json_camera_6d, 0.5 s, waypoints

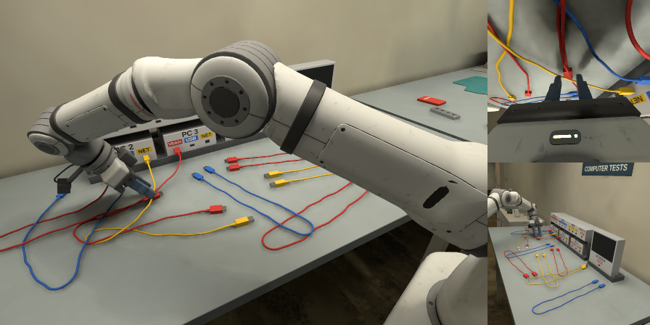R -232 64 637, 47 54 70, -58 -41 71, 29. Camera 412, -5 -85 -53
{"arm": {"position": [-0.232, 0.064, 0.637], "rotation": [-0.665, 0.737, -0.118, -0.578, -0.409, 0.706], "gripper": 0.029}}

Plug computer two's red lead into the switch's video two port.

{"arm": {"position": [-0.231, 0.076, 0.644], "rotation": [-0.661, 0.740, -0.123, -0.586, -0.406, 0.701], "gripper": 0.029}}
